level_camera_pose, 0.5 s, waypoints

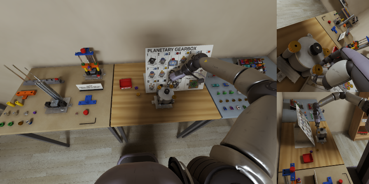R 204 538 402, 1 100 0, -100 1 -7, 15, tips 13 20 104, 12 60 106, 6 37 55, -8 35 49. Base. Camera 670, 0 83 55, 100 0 0
R551634351501600500400501493015t500500500i500500500m500500500r500500500 B500500500

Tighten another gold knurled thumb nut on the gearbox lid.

R550633350500600500482500402016t500499500i500501500m500500503r500500502
